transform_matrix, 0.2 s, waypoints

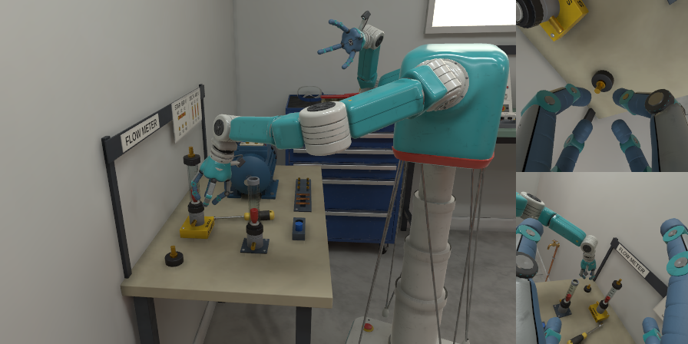R 343 -10 566, 29 95 -7, 89 -30 -34, 126, tips 0 -73 123, 72 0 123, 0 72 123, -72 0 123. L 560 468 186, 35 9 -93, -81 -46 -35, 32, tips 0 23 124, 23 0 123, 0 -22 124, -23 0 123. Base. Camera -10 1284 628, 42 -84 -35, -90 -44 -2
right matrix: 0.350 0.891 0.290 0.343 -0.037 -0.296 0.954 -0.010 0.936 -0.345 -0.070 0.566; gripper: 0.126; thumb: 0.000 -0.073 0.123; index: 0.072 0.000 0.123; middle: 0.000 0.072 0.123; ring: -0.072 0.000 0.123
left matrix: 0.465 -0.814 0.348 0.560 -0.881 -0.464 0.091 0.468 0.087 -0.349 -0.933 0.186; gripper: 0.032; thumb: 0.000 0.023 0.124; index: 0.023 0.000 0.123; middle: 0.000 -0.022 0.124; ring: -0.023 0.000 0.123
base: 0.000 0.000 0.000

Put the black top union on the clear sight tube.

right matrix: 0.349 0.891 0.290 0.343 -0.037 -0.296 0.955 -0.010 0.936 -0.344 -0.070 0.566
left matrix: 0.575 -0.709 0.409 0.584 -0.802 -0.588 0.109 0.493 0.163 -0.390 -0.906 0.152; gripper: 0.031; index: 0.022 0.000 0.123
